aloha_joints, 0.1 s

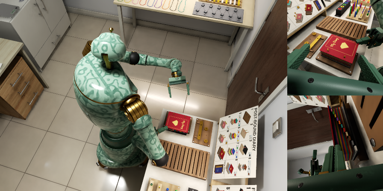R joints 9 49 -95 102 54 123 -5, 254 -272 68, 99 -12 -1, -1 0 -100, 2. L joints 55 -3 -56 58 -106 85 -114, 433 -167 200, -38 -81 -45, -85 49 -18, 110. Torso joints 373. Base. Camera -187 -711 1521, 27 44 -86, 84 -55 -2
[0.960, -0.057, -0.972, 1.007, -1.854, 1.487, -1.987, 1.00, 0.150, 0.854, -1.666, 1.779, 0.935, 2.140, -0.082, 0.02, 0.373, 0.000, 0.000, 0.000]

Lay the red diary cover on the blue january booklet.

[0.960, -0.057, -0.972, 1.007, -1.854, 1.487, -1.987, 1.00, 0.151, 0.854, -1.667, 1.778, 0.937, 2.139, -0.080, 0.15, 0.373, 0.000, 0.000, 0.000]
